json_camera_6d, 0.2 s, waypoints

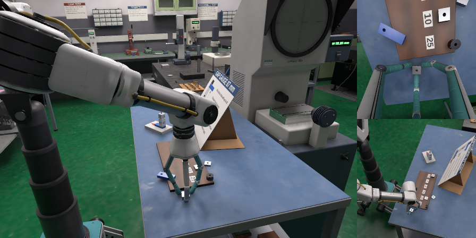R 21 231 713, 3 92 38, 90 14 -41, 31, tips 0 -21 200, 19 11 200, -20 12 199. Base. Camera 498, -3 -92 -38
{"arm": {"position": [0.021, 0.231, 0.713], "rotation": [0.437, -0.355, 0.826, 0.899, 0.140, -0.415], "gripper": 0.031, "thumb": [0.000, -0.021, 0.200], "index": [0.019, 0.011, 0.200], "middle": [-0.020, 0.012, 0.199]}, "base": [0.000, 0.000, 0.000]}

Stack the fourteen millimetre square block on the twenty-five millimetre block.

{"arm": {"position": [0.021, 0.231, 0.712], "rotation": [0.437, -0.355, 0.826, 0.899, 0.140, -0.415], "gripper": 0.012, "thumb": [0.000, -0.015, 0.200], "index": [0.014, 0.008, 0.200], "middle": [-0.016, 0.010, 0.199]}, "base": [0.000, 0.000, 0.000]}
